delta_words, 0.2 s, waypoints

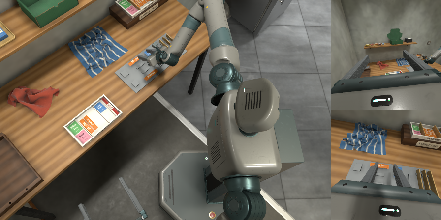R -19 1392 966, -53 66 53, 70 0 71, 55. L -121 907 114, -55 7 83, 83 -11 55, 128. Base. Camera 1496, 7 91 40, 100 -8 0

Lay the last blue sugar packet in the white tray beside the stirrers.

R right 43 down 30 away 56 tipright 1 L near 1 B500500500
